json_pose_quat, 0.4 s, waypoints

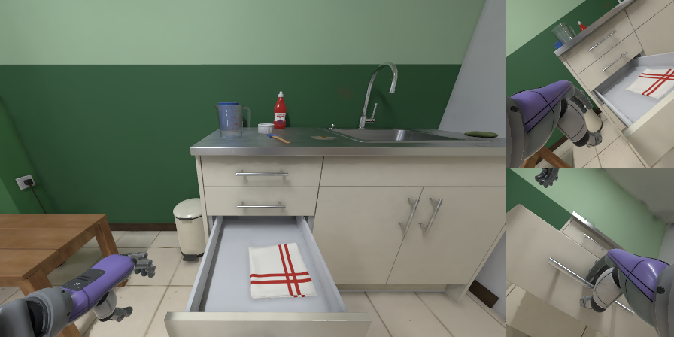R 476 -29 510, 85 1 -53, 53 0 85, 31, tips 14 22 124, 21 71 124, 5 66 125, -12 67 122. L 505 241 688, 37 -7 -93, -91 17 -38, 52, tips 15 -14 124, 21 -80 125, 4 -80 125, -13 -81 122. Base. Head 0 20. Camera 263 0 1049, 94 0 -34, 0 -100 0
{"right": {"position": [0.476, -0.029, 0.510], "rotation": [0.341, 0.615, 0.621, 0.346], "gripper": 0.031, "thumb": [0.014, 0.022, 0.124], "index": [0.021, 0.071, 0.124], "middle": [0.005, 0.066, 0.125], "ring": [-0.012, 0.067, 0.122]}, "left": {"position": [0.505, 0.241, 0.688], "rotation": [0.123, -0.626, 0.755, -0.149], "gripper": 0.052, "thumb": [0.015, -0.014, 0.124], "index": [0.021, -0.080, 0.125], "middle": [0.004, -0.080, 0.125], "ring": [-0.013, -0.081, 0.122]}, "base": [0.000, 0.000, 0.000], "head": [0.002, 0.352]}

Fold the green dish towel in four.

{"right": {"gripper": 0.033, "thumb": [0.015, 0.022, 0.124], "index": [0.021, 0.072, 0.125], "middle": [0.004, 0.070, 0.125], "ring": [-0.013, 0.071, 0.122]}, "left": {"thumb": [0.015, -0.013, 0.124]}}
